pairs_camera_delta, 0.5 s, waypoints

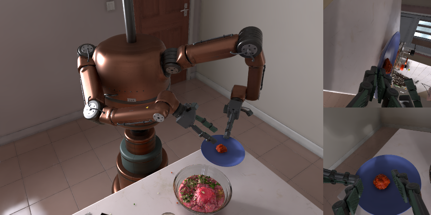R 229 120 1144, 80 56 21, -19 58 -79, 66. L 320 137 1242, -36 82 -44, -18 -53 -83, 4. Camera 947, -2 -81 -59

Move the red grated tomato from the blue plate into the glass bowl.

R: position x=+4 y=+9 z=+4 rotation rx=-0.3 ry=-0.5 rz=+0.0 | L: position x=-4 y=-3 z=-2 rotation rx=-0.6 ry=+0.0 rz=+0.5 grip=-3
